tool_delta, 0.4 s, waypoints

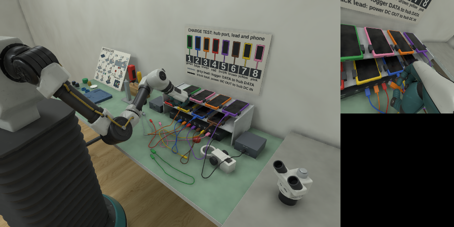R 33 535 930, 1 98 20, 100 -1 2, 1, tips 17 35 106, 18 57 108, 7 45 62, -10 43 56, -22 42 50. Base. Camera 1442, -2 52 85, 100 4 0

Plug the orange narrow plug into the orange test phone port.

R486553495492499535499t501511495i502489493m500500500r500500500l500500500 B500500500
